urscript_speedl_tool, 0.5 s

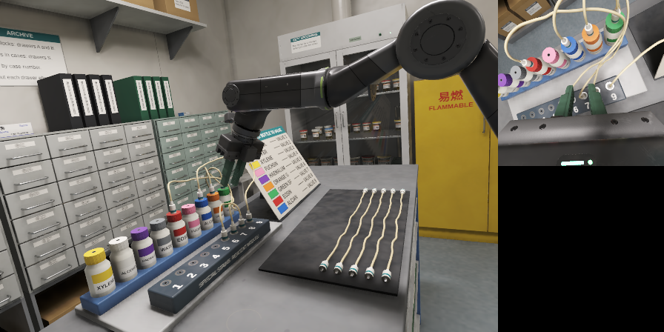R -73 176 749, -42 89 18, 73 22 64, 23. Base. Camera 356, -2 19 98, 99 13 0

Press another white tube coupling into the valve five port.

speedl(in_tool([-0.120, 0.050, -0.043, 0.03, -0.46, 0.58]), a=5)
rq_move(201)
set_base([0.000, 0.000, 0.000])
